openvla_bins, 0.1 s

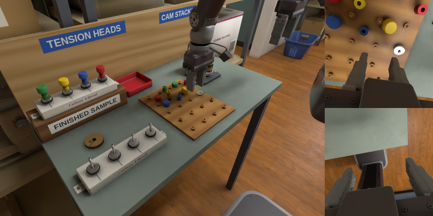R 422 -252 716, 0 79 62, 74 -42 53, 94. L 117 -82 713, 0 79 61, 75 -40 53, 41. Base. Camera 454, 1 -78 -62

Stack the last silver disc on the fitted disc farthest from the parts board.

128 128 128 128 128 128 255 135 127 136 128 128 128 111 128 128 128
